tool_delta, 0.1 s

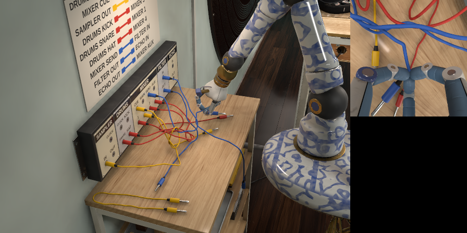R 73 828 1257, -39 91 14, -3 -16 99, 1, tips 0 -7 135, 9 6 134, -6 5 134. Base. Camera 896, -3 56 83, 100 5 0

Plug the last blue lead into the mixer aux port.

R509501488516502467499t500510493i488492491m510493491 B500500500
